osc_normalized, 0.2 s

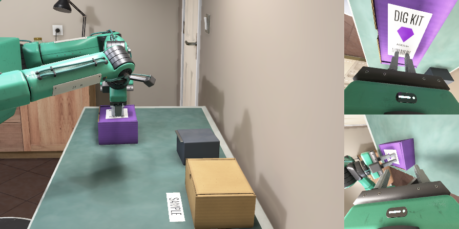R 596 -178 181, -16 69 -70, 15 -69 -71, 70. L 567 -49 107, 5 -23 -97, 98 21 0, 18. Base. Camera 860 -1405 518, -7 95 -29, 100 8 2

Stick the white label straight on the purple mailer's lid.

[-0.003, 0.002, 0.003, 0.000, 0.000, 0.000, -0.27, -0.004, -0.001, -0.039, 0.000, 0.000, 0.000, 0.67, 0.000, 0.000, 0.000]
